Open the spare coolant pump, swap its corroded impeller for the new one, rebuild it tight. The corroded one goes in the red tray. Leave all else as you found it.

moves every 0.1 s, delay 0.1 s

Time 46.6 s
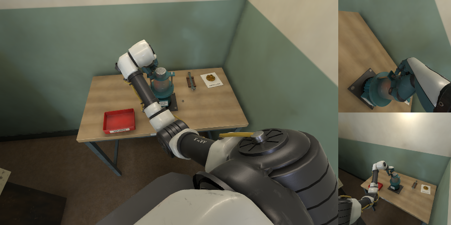C554 R479629399525597507471500596007t517531606i518564608m507543575r490540566l479539559e506614307 E464554

R508498515
R524498511
R526498498
R516498488
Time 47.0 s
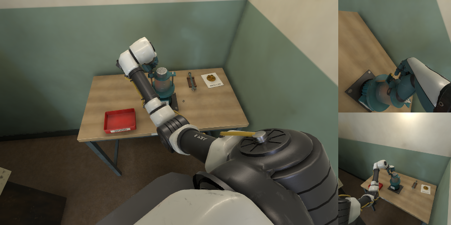C554 R485629403525597508471500596008t518530607i518563608m507543575r490540566l479539559e511614311 E464554

R493499483
R476498486
R475498499
R486499510
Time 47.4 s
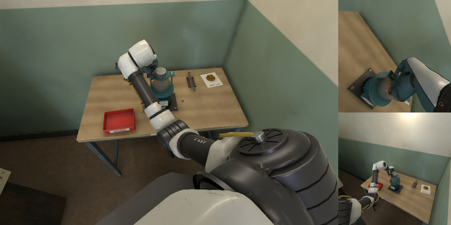C554 R479629398525597507471500596008t517531607i518564608m507543575r490540566l479539559e507614307 E464554

R507498515
R523498512
R523498507
hold
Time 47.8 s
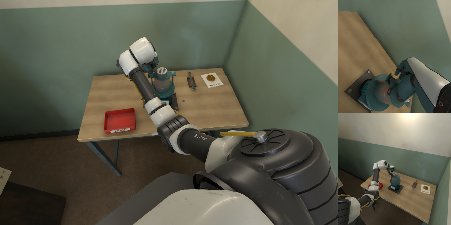C554 R485629404525597507471500596008t518530607i518563608m507543575r490540566l479539559e511613312 E464554

hold
hold
hold
hold
